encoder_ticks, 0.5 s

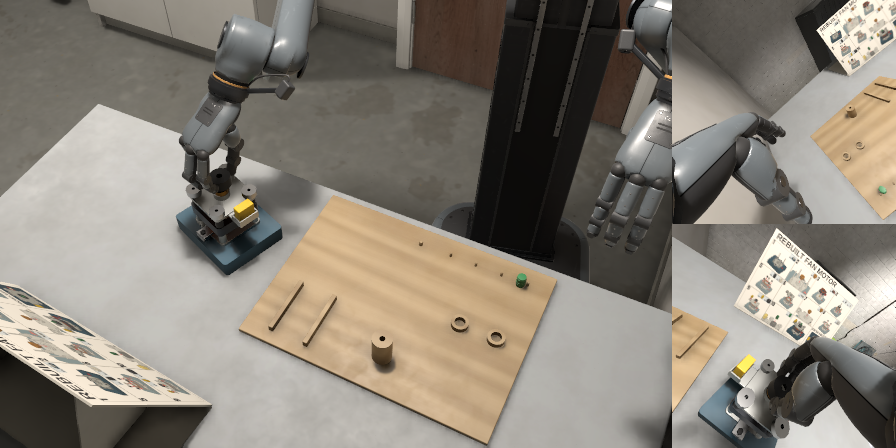R joints -29 52 9 115 26 -56 47, 420 -527 143, 1 2 -100, 86 -51 0, 28, tips 17 25 123, 26 69 124, 6 69 124, -13 42 57. L joints 24 8 -25 123 10 -103 18, 522 60 316, 0 0 -100, -93 36 0, 96, tips 17 13 122, 29 -106 123, 6 -107 125, -18 -107 121. Torso joints 774. Base. Camera 1204 -132 1038, -62 -16 -77, -21 98 -3
1719,2639,2149,3360,2349,1414,2578,28,17,25,123,26,69,124,6,69,124,-13,42,57,2317,2135,1768,3451,2164,875,2247,96,17,13,122,29,-106,123,6,-107,125,-18,-107,121,774,0,0,2048

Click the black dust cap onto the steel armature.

1727,2632,2137,3347,2333,1424,2579,13,19,42,119,25,61,122,6,61,122,-13,41,57,2317,2135,1768,3452,2164,874,2247,96,17,13,122,29,-106,123,6,-107,125,-18,-107,121,774,0,0,2048
